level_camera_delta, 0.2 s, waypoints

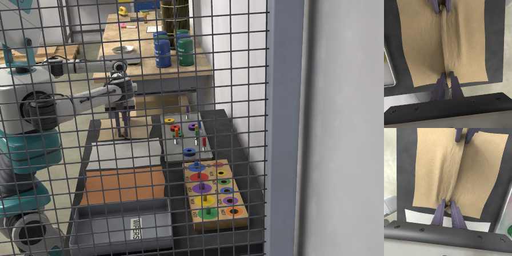R -348 893 2029, 0 100 1, 99 0 11, 18. L -356 893 2215, 0 100 0, -99 0 -11, 15. Base. Camera 1756, -2 40 92, 100 5 0

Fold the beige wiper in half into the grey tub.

R501503500499500500496 L500504501499500500499 B499500500
